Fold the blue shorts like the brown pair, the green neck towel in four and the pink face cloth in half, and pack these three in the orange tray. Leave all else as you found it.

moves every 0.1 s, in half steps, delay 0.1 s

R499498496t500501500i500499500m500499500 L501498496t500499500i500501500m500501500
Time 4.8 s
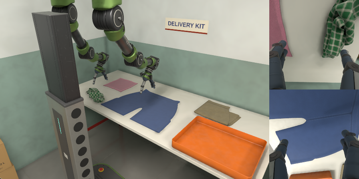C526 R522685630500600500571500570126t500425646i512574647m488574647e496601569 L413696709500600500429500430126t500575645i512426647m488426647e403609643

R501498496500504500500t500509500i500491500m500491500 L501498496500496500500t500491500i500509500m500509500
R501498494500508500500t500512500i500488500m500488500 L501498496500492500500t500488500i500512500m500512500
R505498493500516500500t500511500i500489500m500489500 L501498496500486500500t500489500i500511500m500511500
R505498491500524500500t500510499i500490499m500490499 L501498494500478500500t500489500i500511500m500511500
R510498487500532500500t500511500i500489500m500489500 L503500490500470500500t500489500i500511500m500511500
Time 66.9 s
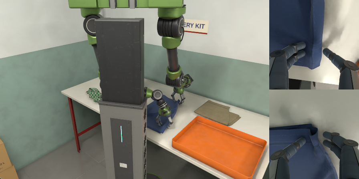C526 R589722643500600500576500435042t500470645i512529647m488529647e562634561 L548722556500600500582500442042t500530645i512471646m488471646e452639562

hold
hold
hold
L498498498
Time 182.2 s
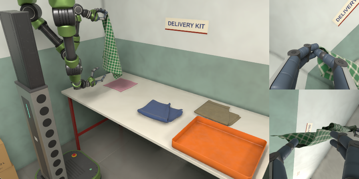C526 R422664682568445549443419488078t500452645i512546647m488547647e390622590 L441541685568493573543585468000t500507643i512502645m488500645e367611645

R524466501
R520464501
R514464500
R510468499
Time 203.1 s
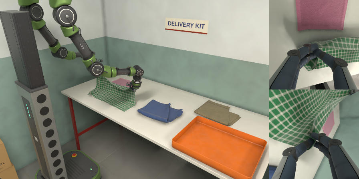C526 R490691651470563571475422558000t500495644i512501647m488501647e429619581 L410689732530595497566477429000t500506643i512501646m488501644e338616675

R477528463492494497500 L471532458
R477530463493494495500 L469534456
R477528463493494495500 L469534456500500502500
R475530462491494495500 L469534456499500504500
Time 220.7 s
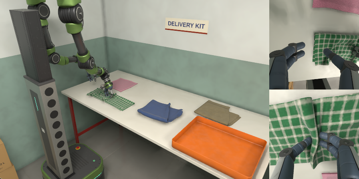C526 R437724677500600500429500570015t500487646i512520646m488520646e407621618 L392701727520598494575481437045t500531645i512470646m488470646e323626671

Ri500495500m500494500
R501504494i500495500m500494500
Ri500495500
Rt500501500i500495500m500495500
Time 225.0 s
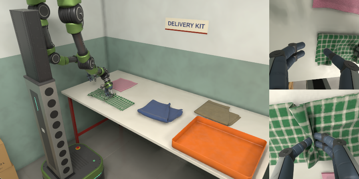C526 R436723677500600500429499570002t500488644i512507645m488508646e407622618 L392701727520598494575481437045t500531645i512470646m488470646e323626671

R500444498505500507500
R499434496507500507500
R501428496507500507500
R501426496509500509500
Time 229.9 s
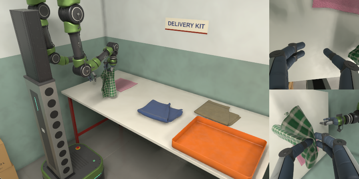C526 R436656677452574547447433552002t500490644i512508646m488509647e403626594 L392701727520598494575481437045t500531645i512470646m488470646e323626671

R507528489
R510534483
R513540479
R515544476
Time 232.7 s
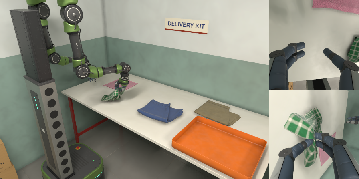C526 R460691650452574547447433552002t500490643i512508646m488509647e403626591 L392701727520598494575481437045t500531645i512470646m488470646e323626671

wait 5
R501502496
R505508491
R510514485498500498500
R515520480
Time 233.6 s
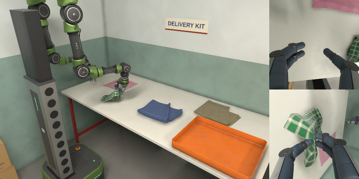C526 R460691650452574547447433552002t500490643i512508646m488509647e403626591 L392701727520598494575481437045t500531645i512470646m488470646e323626671

R519524474
R522530471498500498500
R524530469496500498500
R526532467
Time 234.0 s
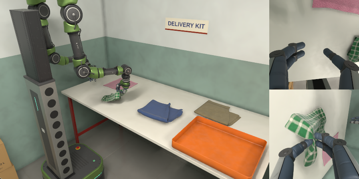C526 R463695646453575546447434553002t500490643i512508646m488509646e404626592 L392701727520598494575481437045t500531645i512470646m488470646e323626671

R526532467496500498500
R524532467499500496500
R524532467499500496500
R524532467497500496500
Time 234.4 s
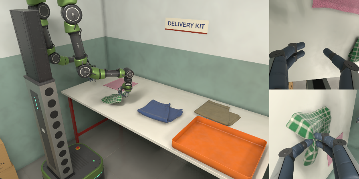C526 R468701641453576545446435554002t500490644i512508646m488509646e407626593 L392701727520598494575481437045t500531645i512470646m488470646e323626671

R524532467
R524532467495500495500
R524532467495500495500
R526532469495500493500
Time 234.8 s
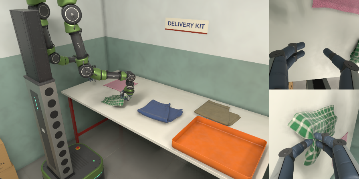C526 R472707635455578544445437555002t500490644i512508646m488509646e410626593 L392701727520598494575481437045t500531645i512470646m488470646e323626671

R524532469495500493500
R524532469495500493500
R522528471495500493500
R519524474495500495500
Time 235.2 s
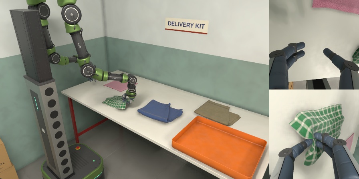C526 R477713630458581541443441557002t500489644i512508646m488509646e414625594 L392701727520598494575481437045t500531645i512470646m488470646e323626671

R513518479
R510514483496500498500
hold
hold
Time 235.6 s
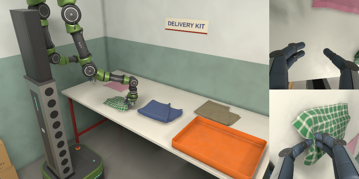C526 R480717626459582539442443558002t500489644i512508646m488509646e417625594 L392701727520598494575481437045t500531645i512470646m488470646e323626671

hold
hold
hold
R494492503 L500496500502502498500t500505500i500495500m500495500
R491484511502502500500 L502494498502506496500t500509500i500491500m500491500
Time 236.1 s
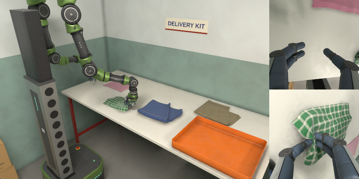C526 R480717626460583539441444558002t500489644i512507646m488509646e417625594 L392701727520598494575481437045t500532645i512470647m488470646e323626671

R483474520 L504490499505510493500m500492500
R478466527504502502500 L508486497507514489500
R473456535504502502500 L510482497510518487500
R471448541503502504500 L515478496512522485500
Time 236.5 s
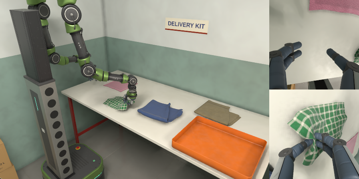C526 R478713629459582540442443558002t500489644i512507646m488509646e414625594 L393700727524597496570480432061t500540645i512462646m488462646e323626671

R470442545503504504500 L517476496512524483500
R470440547505504505500 L519476494512524483500
R472440547505504505500 L519474494512524483500
R474438549505502505500 L519474494512524483500
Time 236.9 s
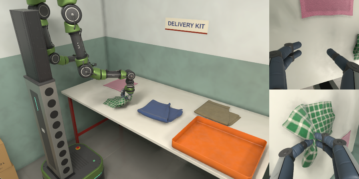C526 R473703637459580543444441558002t500489644i512508646m488509646e409626593 L397696726532595499558479421062t500540645i512461646m488461646e322626670

R476438547505502505500 L521472495512524483500
R478438548505504505500 L521472495512524483500
R478438548505506505500 L523472493512526481500
R480438548505510505500 L523472493512526481500
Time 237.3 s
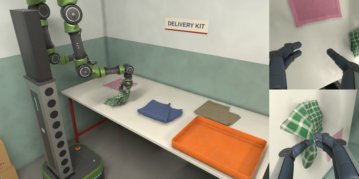C526 R469693645458578546447438558002t500490644i512508646m488509646e406626593 L400691726541591501545481413062t500540645i512461646m488461646e322626670

R482436548503514504500 L523472493512526481500
R484436546504518502500 L523472493514524484500
R486436547504520502500 L523472493512522483500
R486436547504522502500 L525472493512522483500
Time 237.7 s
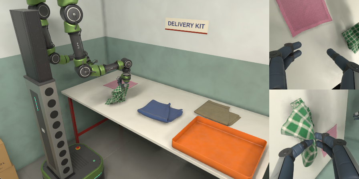C526 R466682654461577551453436561002t500490644i512508646m488509646e406626593 L405687724551586501529484406062t500540645i512461646m488461646e323626671

R490436549502522502500 L525470493512522483500
R492436549502522502500 L527470491512524485500
R494436550502522500500 L529470492512524483500
R496438548504524501500 L529470492512526483500
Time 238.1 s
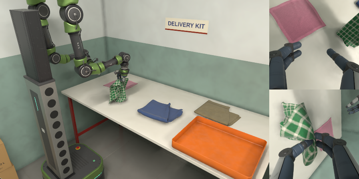C526 R465672663467576556462435566002t500490643i512507646m488509646e406626593 L410682723559581500515489402062t500540645i512461646m488461646e324626671

R498444544504524501500 L530470490514526482500
R501454538502526502500 L530470488515528480500
R504464531502528502500 L530470488515528480500
R505474525502532502500 L530472488515528480500
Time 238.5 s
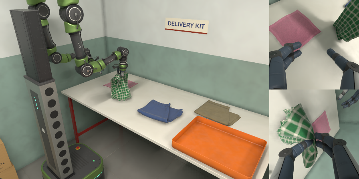C526 R465663670475575561472434570002t500490643i512507646m488509646e407626595 L415677722567574496498497400062t500540645i512461646m488461646e325625673

R505480521502534500500 L528474489514528482500
R507482521502536500500 L528476487514528482500
R508484519500536500500 L528476489514528482500
R506484519500538500500 L528476487515528480500
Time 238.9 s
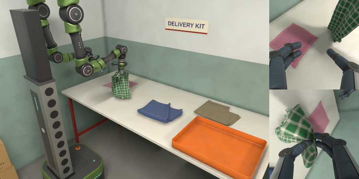C526 R467659674488574566487433573002t500490643i512507646m488509646e407626596 L421672720573567491482506402062t500540645i512461646m488461646e328625676

R506486517500538500500 L528476487515528480500
R506486517500538500500 L528476487515528480500
R506486517500536500500 L528476487514528482500
R508486517500536500500 L526478487514526482500
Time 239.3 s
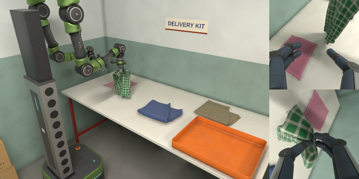C526 R468657678503575566503434575002t500490643i512507646m488509646e407626596 L426668718579559484468518407062t500540645i512461646m488461646e331624678

R506488515500536500500 L526478487514526482500
R506490515500536500500 L528478489514528482500
R504490513500536500500 L528480487514528482500
R506490513500538500500 L528480487514528482500
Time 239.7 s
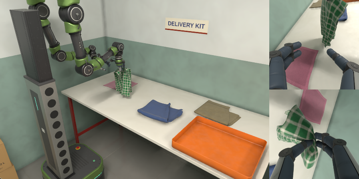C526 R470655681517575564519434572002t500490643i512507646m488509646e407626597 L431664716582553476456529415062t500540645i512461646m488461646e334623681

R506492513500538500500 L526482487515528480500
R504492513500538500500 L526482485515528480500
R505494511500536500500 L526482485515528480500
R503494510500536500500 L526482485514526482500
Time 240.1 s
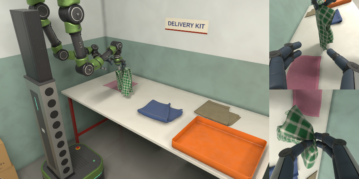C526 R471654683530575559535434566002t500490643i512508646m488509646e407626598 L436661714582545466447542427062t500540645i512461646m488461646e338622684

R503496508500532500500 L524484487512524483500
R501496506500528498500 L520486488512522485500
R502498502500522498500 L515490490509518489500
R500498502502518500500 L509492493507512491500
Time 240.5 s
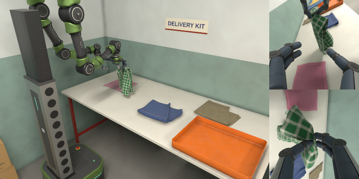C526 R473654684541575552546434559001t500490643i512508646m488509646e408625600 L440659712581540458442553438062t500540645i512461646m488461646e342621686

L505496495
hold
hold
hold
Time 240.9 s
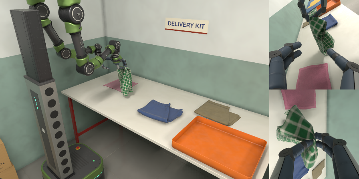C526 R473654685544575550550433556001t500490643i512508646m488509646e408625600 L441658711581539455441556442062t500540645i512461646m488461646e343620687

hold
hold
hold
hold
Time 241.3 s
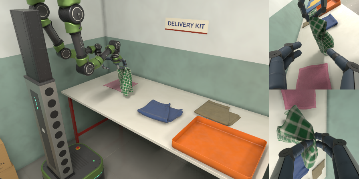C526 R473654685544575550550433556001t500490643i512508646m488509646e408625600 L441658711581539456441556441062t500540645i512461646m488461646e343620687

hold
hold
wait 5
B499500500
B492498500
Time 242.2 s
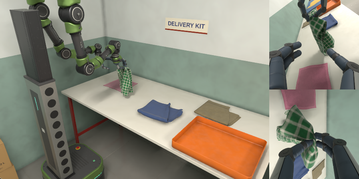C526 R473654685544575550550433556001t500490643i512508646m488509646e408625600 L441658711581539456441556441062t500540645i512461646m488461646e343620687

B478494501
B462490502
R494492487500500498500 B450487502
B444485502
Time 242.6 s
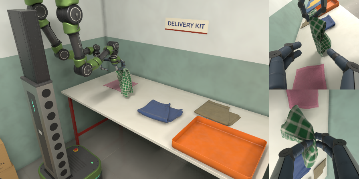C526 R468654677543575550550434556001t500490643i512508646m488509646e404625593 L436659703581539456441555441062t500540645i512461646m488461646e339620680

B444485502
B449486502
L507504509 B460489502
B475493501
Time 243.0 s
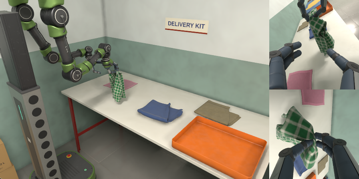C526 R456653654544574551549433556001t500490643i512508646m488509646e393625573 L424657680581539456442556441062t500540645i512461646m488461646e328620659

hold
L503504510500502500500
R501504508
hold
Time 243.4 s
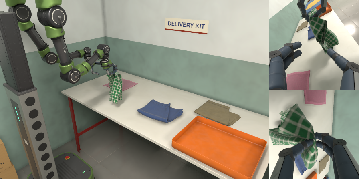C526 R455654652544575550549433557001t500490643i512508646m488509646e391625567 L423658678581539456441556441062t500540645i512461646m488461646e325620654

hold
hold
hold
hold
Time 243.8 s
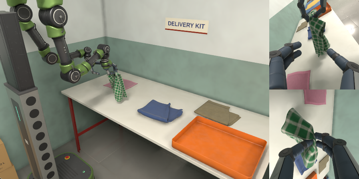C526 R454654652544575550549433556001t500490643i512508646m488509646e390625567 L422658678581539456441556442062t500540645i512461646m488461646e325620653

hold
hold
hold
L498498498
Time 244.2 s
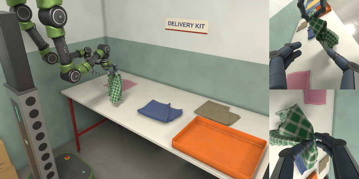C526 R455654653544575550549434557001t500490643i512508646m488509646e390625567 L423658678581539456441556442062t500540645i512461646m488461646e325620654

hold
hold
hold
hold
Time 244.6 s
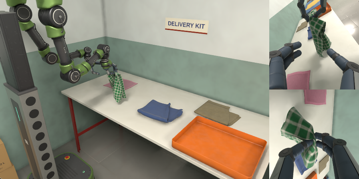C526 R455654652544575550549433557001t500490643i512508646m488509646e390625567 L423658678581539456441556442062t500540645i512461646m488461646e325620653

hold
hold
hold
R498498498
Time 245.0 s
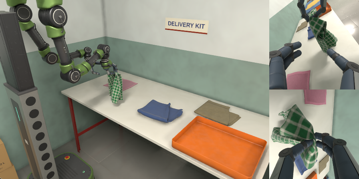C526 R455654652544575550549434557001t500490643i512508646m488509646e390625567 L423658678581539456441556442062t500540645i512461646m488461646e325620654

hold
hold
hold
hold
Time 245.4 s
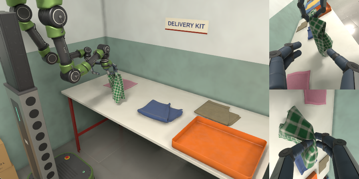C526 R455654652544575550549433557001t500490643i512508646m488509646e390625567 L423658678581539456441556442062t500540645i512461646m488461646e325620654

hold
hold
hold
hold
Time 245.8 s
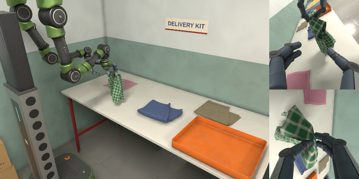C526 R455654652544575550549433557001t500490643i512508646m488509646e390625567 L423658678581539456441556442062t500540645i512461646m488461646e325620654

hold
hold
hold
hold
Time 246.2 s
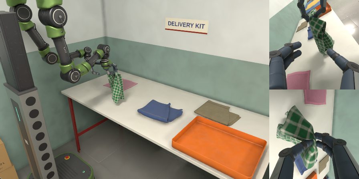C526 R455654652544575550549433557001t500490643i512508646m488509646e390625567 L423658678581539456441556442062t500540645i512461646m488461646e325620654

hold
hold
hold
hold
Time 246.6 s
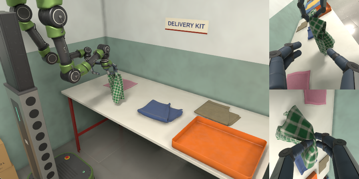C526 R455654652544575550549433557001t500490643i512508646m488509646e390625567 L423658678581539456441556442062t500540645i512461646m488461646e325620654

hold
hold
hold
hold
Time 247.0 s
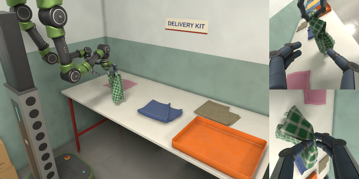C526 R455654652544575550549433557001t500490643i512508646m488509646e390625567 L423658678581539456441556442062t500540645i512461646m488461646e325620654

R497498506 L494498503t500497500i500502500m500502500
R496496516502498502500 L487498510502498500500i500503500
R492496527 L478498517504498501500t500490499i500508499m500508499
R491494537504496502500 L471500524506496503500t500496500i500503500m500503500
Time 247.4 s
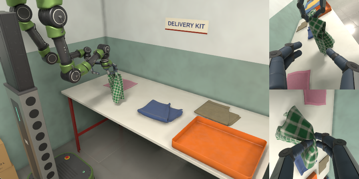C526 R455654654543575551549434557001t500490643i512508646m488509646e391625568 L422658679581539456441556442058t500538645i512463646m488463646e325620654

R488494549505496505500 L464502532508496503500t500501500i500499500m500500501
R487494557505494505500 L457504535508494503500t500504501i500497501m500498501
R486494563505494507500 L451508536508494503500
R486496563505492507500 L451510536510494503500
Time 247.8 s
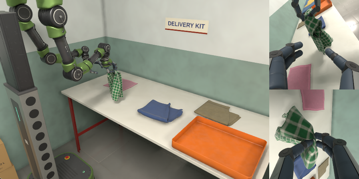C526 R453653663540574553549433556001t500490643i512508646m488509646e393624572 L416659685581542460442558442055t500537645i512464647m488464647e322621653

R484496562507492507500 L449512536510494503500
R482496560509492507500 L447514536511494505500
R478498560509492507500 L445516533511492505500
R476498557507492507500 L446518531511492505500
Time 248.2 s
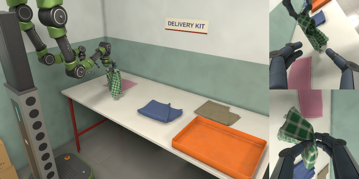C526 R450653674534574558549433556001t500490643i512508646m488509646e396623579 L407661691582546466443559444056t500537646i512463647m488464647e318622652

R475500553507492507500 L444522527512492504500
R473502551507492507500 L445526523514492504500
R470516545507492507500 L443528517514490502500
R473528539505494505500 L445532507514490502500
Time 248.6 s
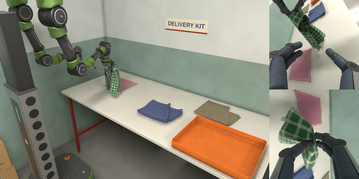C526 R446653683529573562549433556001t500490643i512508646m488509646e398621584 L398665697582550473444562445056t500537646i512463647m488464647e314623650

R474544531505494505500 L446534499516490502500
R479552523503494504500 L449538489516492502500
R483558508 L456540480514492500500
R485558494502500500500 L463542473510492499500
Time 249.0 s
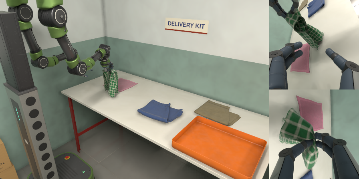C526 R442661689524572565549433556001t500490643i512508646m488509646e398620586 L389672697583553482446566448056t500537646i512463647m488464647e308625643

R480558479 L470538468508494499500
R474554470500502498500 L476534469508494501500
R468548466500502498500 L480530471508496501500
R464544463 L483528474506496501500
